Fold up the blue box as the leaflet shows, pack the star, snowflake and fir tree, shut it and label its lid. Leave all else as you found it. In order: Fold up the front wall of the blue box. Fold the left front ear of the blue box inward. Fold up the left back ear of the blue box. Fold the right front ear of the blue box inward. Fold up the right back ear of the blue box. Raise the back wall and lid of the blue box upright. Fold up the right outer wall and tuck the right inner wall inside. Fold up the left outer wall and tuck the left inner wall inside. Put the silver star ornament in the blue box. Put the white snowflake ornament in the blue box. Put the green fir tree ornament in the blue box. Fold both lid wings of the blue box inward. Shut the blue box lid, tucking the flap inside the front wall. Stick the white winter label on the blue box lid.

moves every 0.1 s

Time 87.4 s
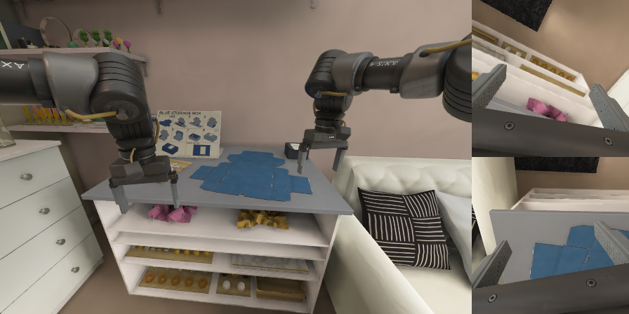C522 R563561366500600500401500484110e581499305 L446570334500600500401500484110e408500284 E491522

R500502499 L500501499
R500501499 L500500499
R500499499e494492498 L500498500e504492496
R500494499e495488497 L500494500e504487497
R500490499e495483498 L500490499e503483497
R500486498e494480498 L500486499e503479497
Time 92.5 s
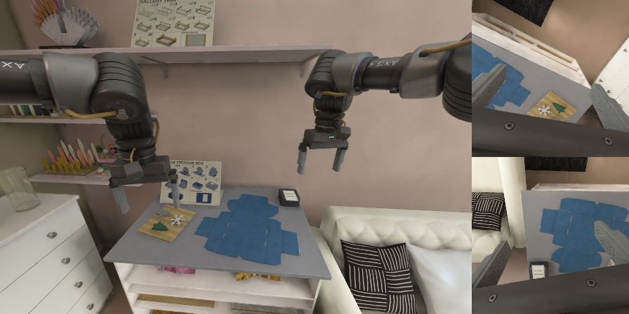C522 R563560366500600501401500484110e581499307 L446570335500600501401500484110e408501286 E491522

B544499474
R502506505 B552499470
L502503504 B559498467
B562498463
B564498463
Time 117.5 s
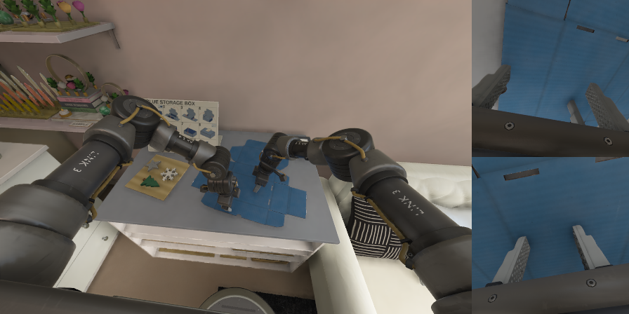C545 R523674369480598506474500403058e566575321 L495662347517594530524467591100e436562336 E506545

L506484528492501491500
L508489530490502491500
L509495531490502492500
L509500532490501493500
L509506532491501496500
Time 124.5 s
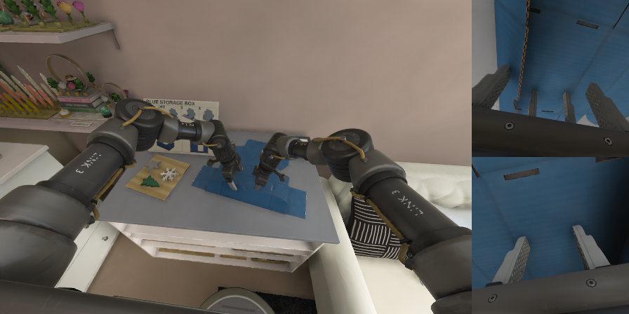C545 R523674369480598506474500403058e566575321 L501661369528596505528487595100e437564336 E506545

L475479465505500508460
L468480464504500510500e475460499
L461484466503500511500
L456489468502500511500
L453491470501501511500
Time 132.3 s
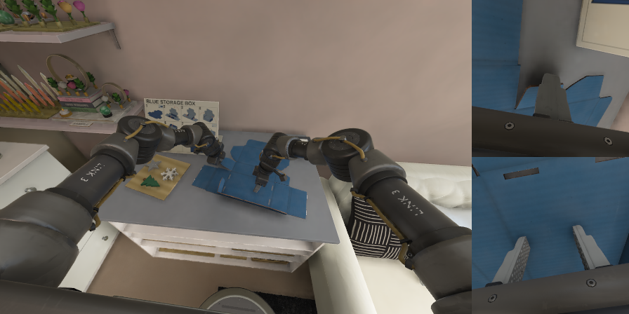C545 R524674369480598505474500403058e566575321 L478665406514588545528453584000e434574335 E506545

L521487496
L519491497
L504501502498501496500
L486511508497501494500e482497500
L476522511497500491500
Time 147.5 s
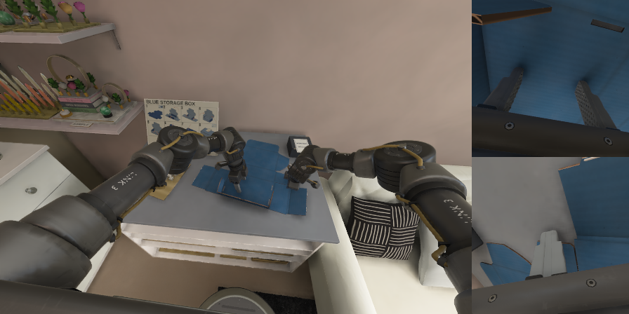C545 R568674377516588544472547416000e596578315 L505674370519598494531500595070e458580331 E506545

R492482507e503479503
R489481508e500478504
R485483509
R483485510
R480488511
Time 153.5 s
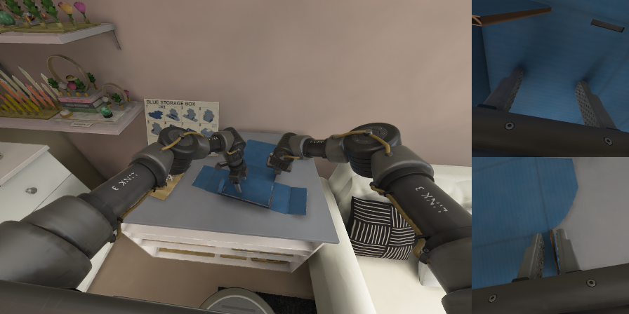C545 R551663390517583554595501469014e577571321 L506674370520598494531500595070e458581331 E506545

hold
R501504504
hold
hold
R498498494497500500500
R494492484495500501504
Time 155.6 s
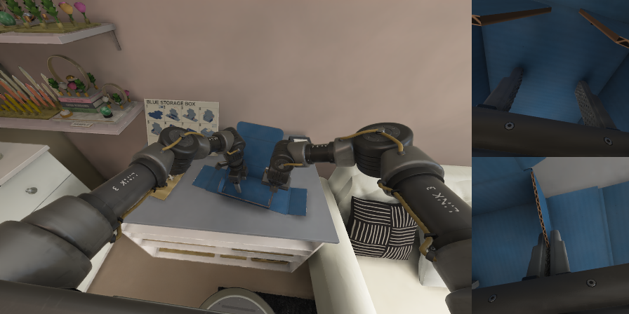C545 R542666362511594533595500468003e582570321 L506674370520598494532500595070e459580331 E506545

R498516497487501504500 L497505502501500501500
R498516497488501504500 L494490502502500502460
R498513499491500503500 L489470502504500503460
L487453502505500504460
L481449500507500506461
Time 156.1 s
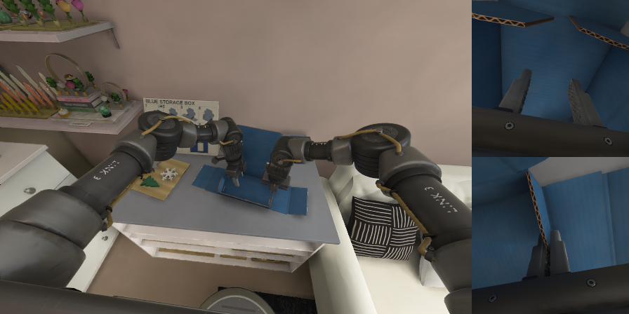C546 R542669359507597521595500468003e581570319 L501661369515599499532496595042e449571334 E506545

L475456500508499507500
L468472502507499507500
L464488504505500507500e475476502
R500505499 L467502503503500506500e481485501
L476510503502500504500
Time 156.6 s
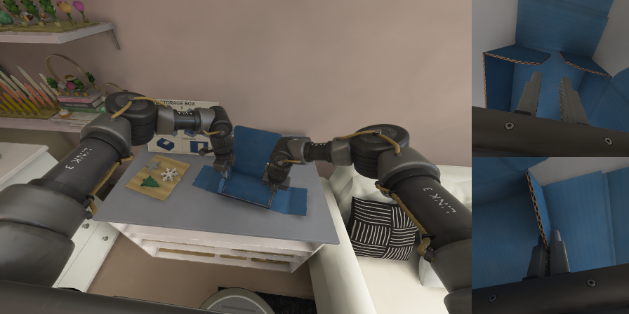C546 R542669359507597521595500468002e581571319 L486651370504599509532490594024e436560336 E506545

L488515502
L497516504
L503515509500500500500
L504516512
L504518512
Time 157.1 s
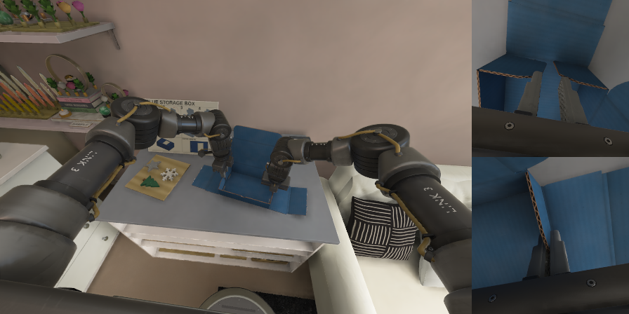C546 R541669359507598521595500468002e580571319 L485656374503599510532489594023e437563336 E506545

L504518510
L502513505
hold
hold
hold
R500503502
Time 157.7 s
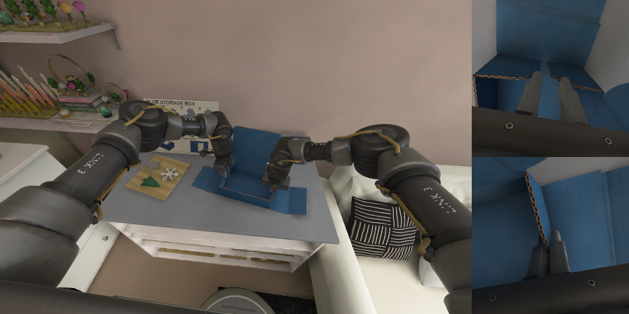C545 R542669360507598521595500468002e581571320 L486658376503599510532490594023e440565336 E506545

hold
R500503502500500500500
hold
R501503502500500500523
hold
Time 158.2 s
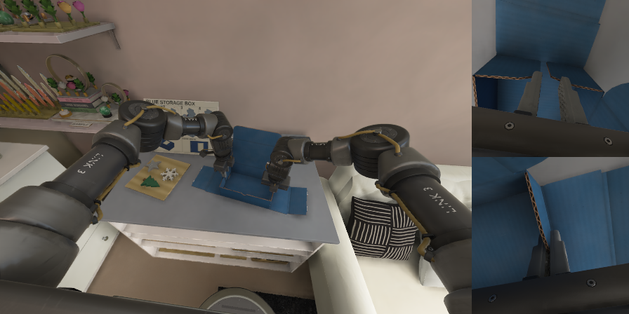C545 R542669360507598520595500468007e581571320 L486658376503599510532489594023e440565336 E506545

hold
hold
hold
hold
R500497501501500500500
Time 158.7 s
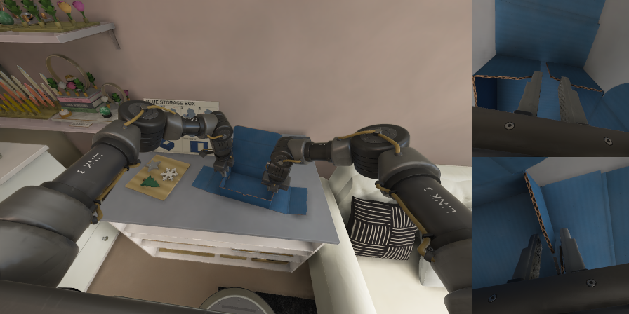C545 R542669360507598520595500468025e581571320 L486658376503599511532489594023e440565336 E506545

R501484498504500498500
R502470496507499497500
R504460495510499497500
R510461496509499497475 L501510501
R521474496506499498500 L501513501
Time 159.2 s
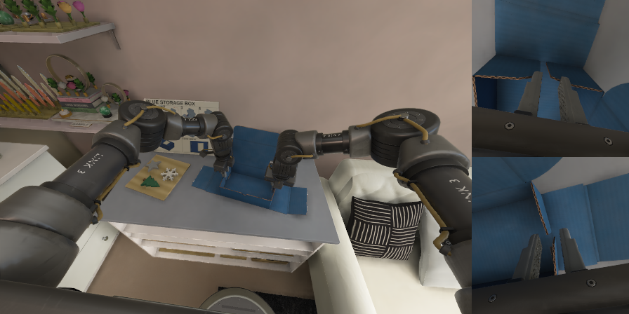C545 R543655357510594532595500469025e586561319 L486658376504599511532489594023e440565336 E506545

R534489494 L501514501
R547502493e543486485 L501514501
R556508493499500501500
R558512492500500502500
R556518491503500503500
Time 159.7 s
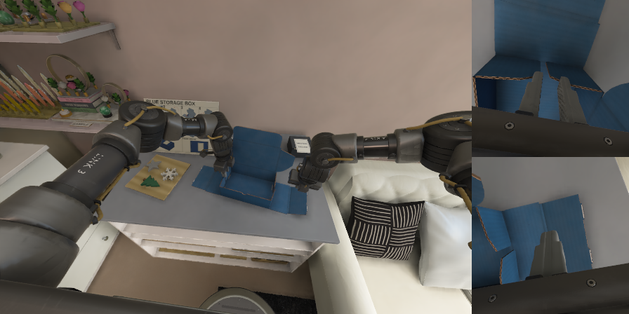C545 R568653353510593535595502470000e607558312 L486658376503599511532488594022e440565336 E506545

R549527491508501506500
R542533491511501508500
R534532493512501508500e549520457
R524524496510501506500e536514465
R512514499e520505480
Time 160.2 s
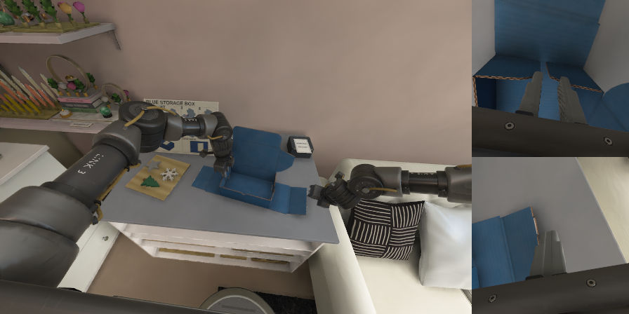C545 R585665348501587550594516469000e630569294 L486658376503599511532488594022e440566336 E506545

Re509498492
hold
hold
hold
R500503503500500500500
R500506503501500501500
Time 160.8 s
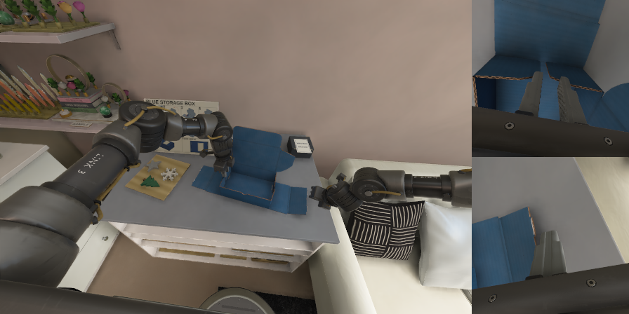C545 R585665348501586551594517470000e632570292 L486658376503599511532488594022e440565336 E506545

R498513503502500503500
R497520502503500504500
R494521502503500506500
R493519503503500506500
R491514505502500506500
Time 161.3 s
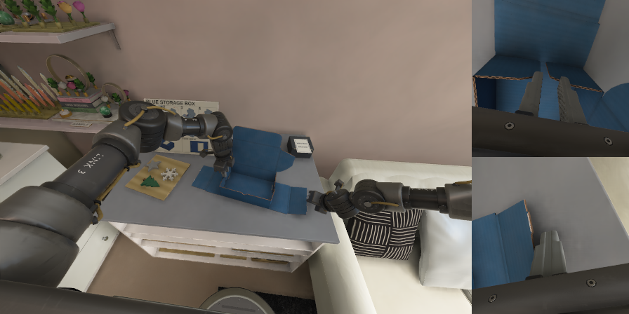C545 R583672348494583555592526471000e633576289 L486658376503599511532488594022e440565336 E506545

R491506505502500505500
R492496505501500504500
R493487505501500503500
R491481506500500503500
R486480507500500503500e500481505
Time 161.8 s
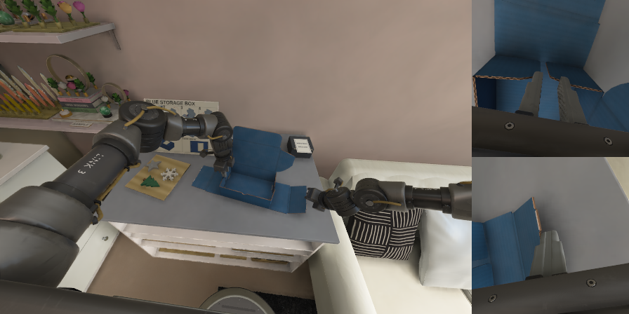C545 R578667350489582556590532471000e634576288 L486658376503599511532488594022e440565336 E506545

R479483509500500503500e494483511
R474488511e488485517
R471490512
R470488513498499498516
R470484512496499495500
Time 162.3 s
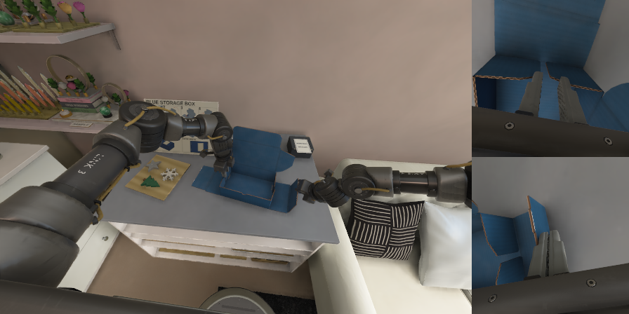C545 R566659354488582556590532471008e628571296 L486659376503599511532488594022e440566336 E506545

R471481512494498493529
R470482512493499491500
R469485513492499490517
R467490513492500490500e443472535
R466497514491500490513e439477531
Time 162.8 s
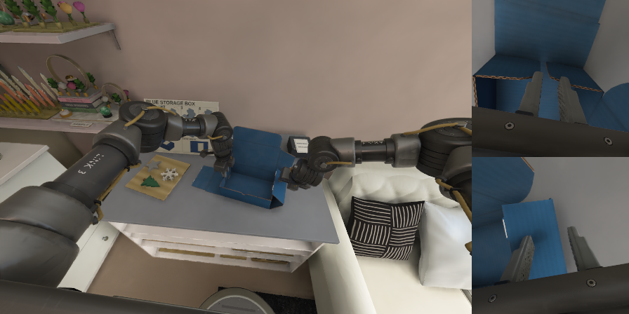C545 R552650358500589546594516470052e607561312 L486658376503599511532488594022e440565336 E506545

R465505514491500490500
R469512513492500491500
R478517510494500493500
R488517507496500494500
R495513504
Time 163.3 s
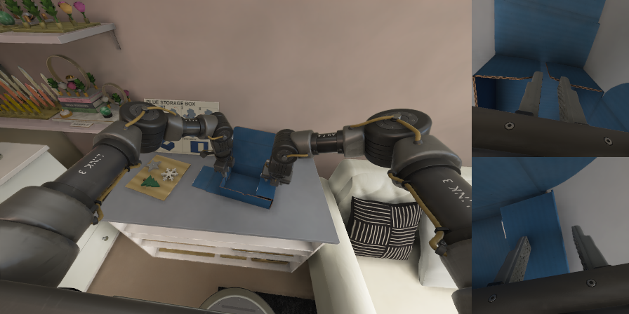C545 R540655362511592537595501469056e583562320 L486659376504599511532488594022e440566336 E506545

R499507503
hold
hold
R500513504
R499522505501500499478
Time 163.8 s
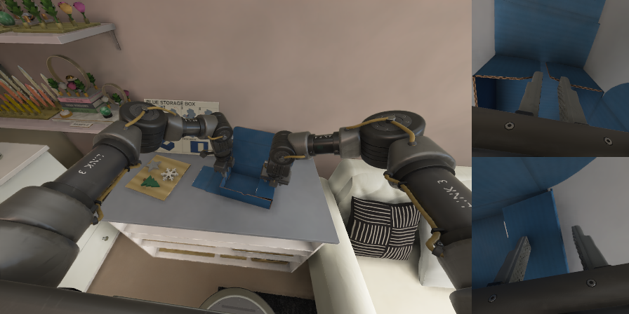C545 R540657362511592537595500469056e582563321 L486659376504599511532488594022e440566336 E506545

R499528505502500499500
R500528505503500499464
R504524503503500498500
R506520501503500498467
R505517501501500498500
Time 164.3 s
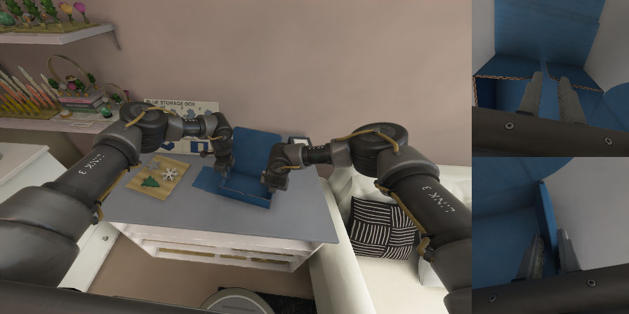C545 R541665363514590542595499469016e580570321 L486659377504599511532488594022e440566337 E506545

R505518501
R503516502499499499500
hold
R500514503 L500514502
hold
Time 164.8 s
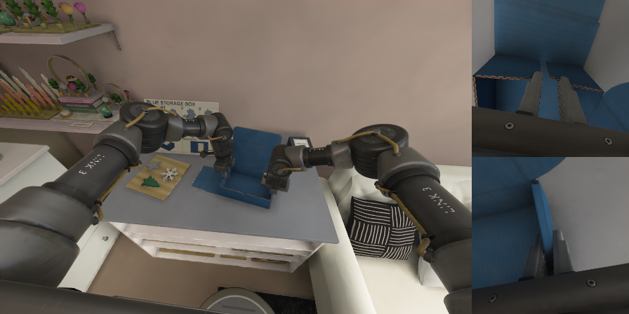C545 R542666363515589543595499470008e580571321 L486659377504599512532488594022e440566337 E506545

hold
R500514503498500499500
R500514503498500499507
R500517503
R500522503498500499507
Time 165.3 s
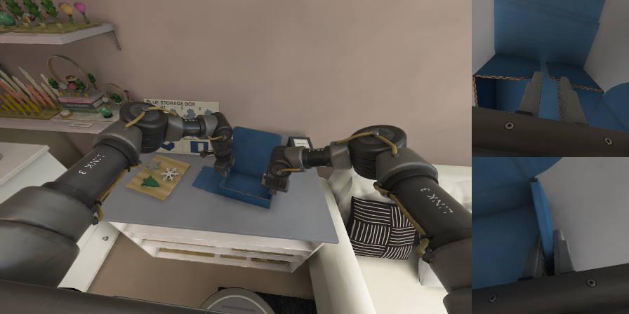C545 R542668362515589542595499470010e580572321 L486659377504599511532488594022e440566337 E506545

R500523503498500499507
R500523503
R500523502499500499507
R500524503
R500523504
